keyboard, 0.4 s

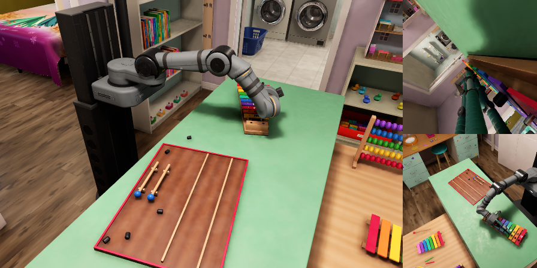R 296 597 1191, 15 25 96, -3 97 -25, 16. Base. Camera 665, 1 58 81, 100 -2 0

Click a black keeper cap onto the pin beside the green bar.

> a1 f23 s3 k4 j1 x7
